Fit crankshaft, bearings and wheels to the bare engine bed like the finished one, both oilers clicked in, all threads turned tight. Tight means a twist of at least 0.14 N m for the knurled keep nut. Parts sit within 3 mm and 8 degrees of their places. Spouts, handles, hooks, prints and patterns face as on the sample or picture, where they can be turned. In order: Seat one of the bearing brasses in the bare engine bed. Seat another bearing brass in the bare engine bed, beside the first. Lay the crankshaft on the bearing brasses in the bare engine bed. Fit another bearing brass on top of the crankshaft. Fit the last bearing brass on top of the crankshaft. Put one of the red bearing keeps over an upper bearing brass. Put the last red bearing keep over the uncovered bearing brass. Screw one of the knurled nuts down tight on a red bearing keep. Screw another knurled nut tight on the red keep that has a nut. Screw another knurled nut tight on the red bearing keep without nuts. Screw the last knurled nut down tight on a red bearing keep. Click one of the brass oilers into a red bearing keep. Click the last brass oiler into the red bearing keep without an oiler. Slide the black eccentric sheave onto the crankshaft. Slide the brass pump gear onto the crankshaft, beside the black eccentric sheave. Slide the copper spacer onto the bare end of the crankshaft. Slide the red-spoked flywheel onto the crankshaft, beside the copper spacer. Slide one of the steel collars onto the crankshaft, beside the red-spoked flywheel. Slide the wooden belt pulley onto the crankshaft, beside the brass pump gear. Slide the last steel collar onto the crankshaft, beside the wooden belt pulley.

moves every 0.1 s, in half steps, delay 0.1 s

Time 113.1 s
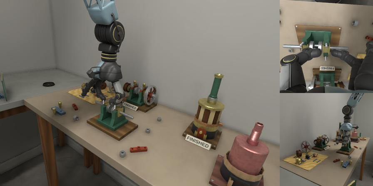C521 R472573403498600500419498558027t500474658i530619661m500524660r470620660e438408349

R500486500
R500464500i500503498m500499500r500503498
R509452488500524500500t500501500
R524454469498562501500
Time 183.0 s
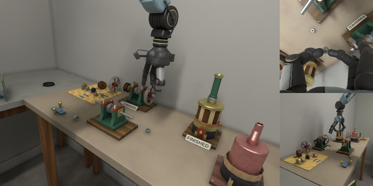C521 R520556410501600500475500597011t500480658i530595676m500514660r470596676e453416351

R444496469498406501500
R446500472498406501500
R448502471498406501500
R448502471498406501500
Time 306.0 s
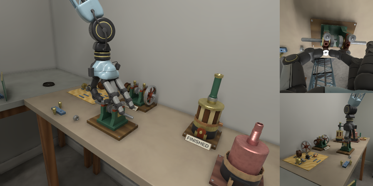C521 R470572398504600497581495442013t500479657i530617663m500516659r470617664e402412370

R502502499500542500500i500492505r500492505
R499502498500542500500t500518490i500492505r500492505
R499502498500540500500i500492505r500493504
R500504500500542500500i500492505r500493504
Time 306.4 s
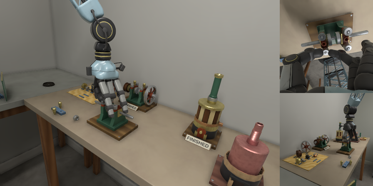C521 R470572398503600496562495422012t500480657i530607670m500515659r470607670e399414373

R502504499500542500500i500492504r500494503
R500500500500486500500
Rr500496502
R502500499500488500500i500497501r500496502
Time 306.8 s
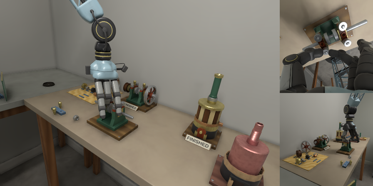C521 R470571398502600496552496414012t500480657i530598675m500516659r470600674e398414374

hold
hold
Rt500509495m500485492r500499500
R500502500t500501500i500501500m500499500r500501499
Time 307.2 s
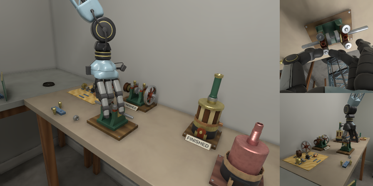C521 R470571398502600496557496418012t500480658i530595676m500515659r470596676e398414373

Rt500499500m500501500r500502499
Rt500499500
Rt500499500
Rt500499500m500501500
Rt500497500m500502500
hold
R500490500t500495500m500503500
R500470500t500497500i500514492m500504500r500513493
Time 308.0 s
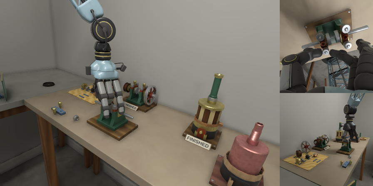C521 R470571398502600496556496417018t500477658i530596676m500519660r470598675e398414373

R485458501t500499500i500517490r500518489
R456458510i500516490r500516490
R427474517i500515489r500514490
R408494520501498502500i500512491r500510492
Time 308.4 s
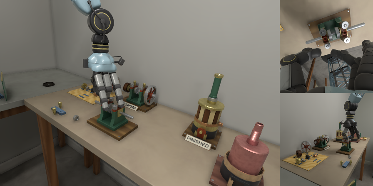C521 R466564399502600497556496417025t500474657i530611667m500522660r470613666e393410368

R401514519i500509493r500507494
R399522520503498501500i500505496r500504496
R399528520503498501500
R402530521502498504500
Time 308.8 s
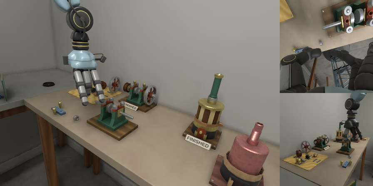C521 R445566403502600498557497418025t500474657i530623658m500523660r470623658e382407363

R405536522502498504500
R405540522e458514511
R414540517e462518514
R428542514504498503500e473518517
